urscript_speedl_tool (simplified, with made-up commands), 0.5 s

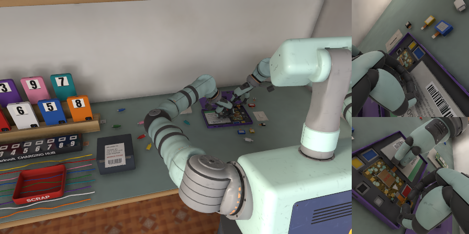R 292 660 893, 0 100 0, -99 0 -15, 4, tips 15 27 91, 15 50 92, 5 37 53. L 220 682 824, 1 100 0, -99 1 -16, 0, tips 15 -35 86, 16 -46 87, 6 -36 60. Base. Camera 683, 1 63 77, 100 -1 0

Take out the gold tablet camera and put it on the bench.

right: speedl(in_tool([-0.003, -0.188, -0.001, 0.00, 0.01, 0.08]), a=5)
right: rq_move(255)
right: set_thumb([-0.001, -0.003, 0.003])
right: set_index([0.000, 0.004, 0.004])
right: set_middle([0.000, 0.000, 0.000])
left: speedl(in_tool([0.000, 0.000, 0.000, 0.00, 0.00, 0.00]), a=5)
left: rq_move(252)
left: set_thumb([0.000, 0.000, 0.000])
left: set_index([0.000, 0.000, 0.000])
left: set_middle([0.000, 0.000, 0.000])
set_base([0.000, 0.000, 0.000])
